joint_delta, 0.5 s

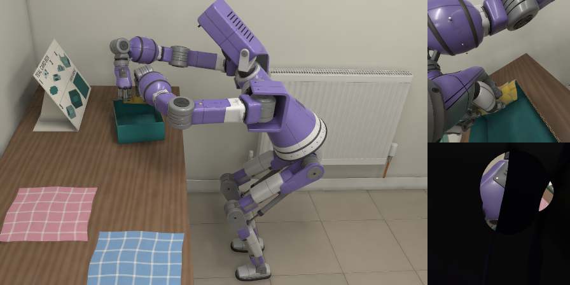R joints 123 24 -64 56 98 -99 -65, 620 -129 127, 3 -19 -98, -16 97 -19, 0, tips 17 36 125, 21 52 126, 5 50 125, -13 47 122. L joints 127 17 -84 85 104 -49 -18, 543 -137 128, 3 -20 -98, -15 97 -20, 1, tips 14 -34 125, 21 -49 125, 8 -50 126, -13 -48 122. Torso joints 270. Base. Camera 455 1676 1051, -11 -84 -54, -99 9 6

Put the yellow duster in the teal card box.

R464494504521498534513500t502535483i498478490m500491495r500500500 L490531475531490510499499t504463484i498520490m496512493r502504498 B500500500
